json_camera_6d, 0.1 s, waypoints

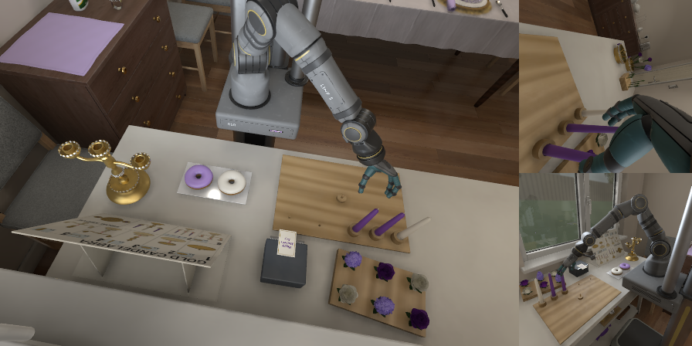R 319 50 723, -9 84 54, 100 9 2, 62, tips 13 2 104, 17 76 106, 3 76 105. Base. Camera 1597, 5 -52 -86
{"arm": {"position": [0.319, 0.050, 0.723], "rotation": [0.038, -0.542, 0.840, 0.995, 0.094, 0.015], "gripper": 0.062, "thumb": [0.013, 0.002, 0.104], "index": [0.017, 0.076, 0.106], "middle": [0.003, 0.076, 0.105]}, "base": [0.000, 0.000, 0.000]}

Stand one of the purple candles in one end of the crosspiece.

{"arm": {"position": [0.376, 0.076, 0.729], "rotation": [-0.031, -0.519, 0.854, 0.998, 0.025, 0.052], "gripper": 0.062, "thumb": [0.013, 0.002, 0.105], "index": [0.017, 0.077, 0.106], "middle": [0.003, 0.076, 0.105]}, "base": [-0.001, 0.001, 0.001]}
